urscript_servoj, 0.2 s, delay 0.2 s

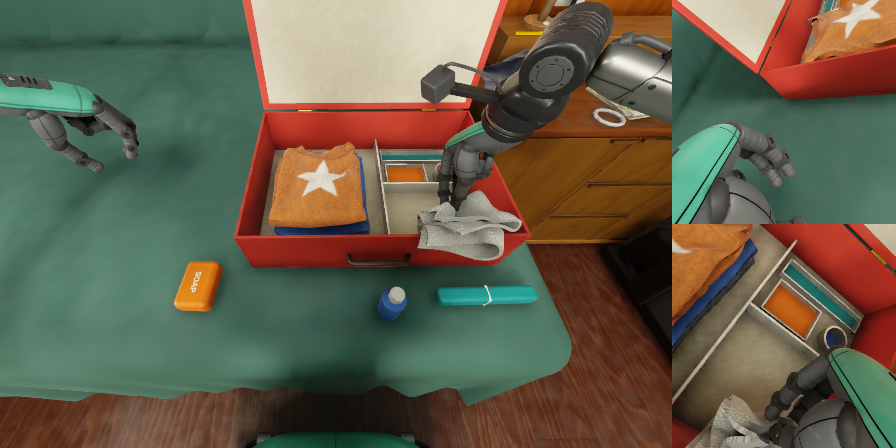R joints 106 56 -75 110 75 -89 53, 559 -186 108, -43 0 -90, 90 0 -43, 0, tips 13 39 124, 24 51 125, 0 56 125, -10 43 56, -22 42 51. L joints 85 75 -49 94 102 -68 -34, 618 359 148, 0 0 -100, -69 73 0, 34, tips 15 -23 125, 24 -71 125, 7 -72 126, -10 -40 66, -22 -39 59. Torso joints 21. Base. Head 0 27. Camera 295 0 435, 56 0 -83, 0 -100 0
servoj([1.8437, 0.9697, -1.3120, 1.9257, 1.3107, -1.5597, 0.9293]) # right
rq_move(255) # right
set_thumb([0.013, 0.039, 0.124]) # right
set_index([0.024, 0.051, 0.125]) # right
set_middle([0.000, 0.056, 0.125]) # right
set_ring([-0.010, 0.043, 0.056]) # right
set_little([-0.022, 0.042, 0.051]) # right
servoj([1.4887, 1.3153, -0.8517, 1.6326, 1.7867, -1.1800, -0.6006]) # left
rq_move(166) # left
set_thumb([0.015, -0.023, 0.125]) # left
set_index([0.024, -0.071, 0.125]) # left
set_middle([0.007, -0.072, 0.126]) # left
set_ring([-0.010, -0.040, 0.066]) # left
set_little([-0.022, -0.039, 0.059]) # left
set_torso([0.021])
set_base([0.000, 0.000, 0.0000])
set_head([-0.0009, 0.4788])

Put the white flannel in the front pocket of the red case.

servoj([1.8316, 0.9543, -1.3191, 1.8972, 1.2934, -1.5433, 0.9182]) # right
rq_move(254) # right
set_thumb([0.019, 0.073, 0.106]) # right
set_index([0.019, 0.035, 0.117]) # right
set_middle([0.005, 0.039, 0.116]) # right
set_ring([-0.010, -0.041, 0.065]) # left
set_little([-0.021, -0.039, 0.059]) # left
set_base([0.000, 0.000, 0.0002])
